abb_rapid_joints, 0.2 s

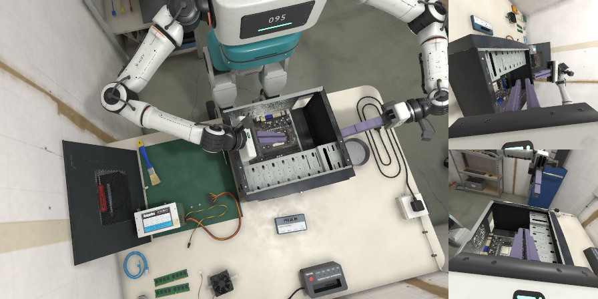R joints 66 55 -71 113 -65 47 -50, 430 -31 975, 5 85 -53, 100 -2 6, 5. L joints 52 61 -51 92 -45 70 16, 470 164 1000, 1 -91 -41, 1 -41 91, 12. Torso joints 345. Base. Camera 609 -259 1802, -22 5 -97, 24 97 -1
T_ROB_R: MoveAbsJ [65.7,54.8,-71.2,112.5,-65.5,46.8,-49.7], vmax, fine, tool0;
T_ROB_R: g_MoveTo 4.8;
T_ROB_L: MoveAbsJ [52.4,61.1,-50.5,92.3,-45.1,70.3,16.4], vmax, fine, tool0;
T_ROB_L: g_MoveTo 12.3;
Set_torso [345.4];
Set_base [0.0,0.0,0.0];

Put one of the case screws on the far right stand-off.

T_ROB_R: MoveAbsJ [70.8,55.2,-76.3,115.6,-75.3,48.8,-40.8], vmax, fine, tool0;
T_ROB_R: g_MoveTo 0.0;
T_ROB_L: MoveAbsJ [58.2,61.0,-53.2,90.6,-52.7,74.7,20.6], vmax, fine, tool0;
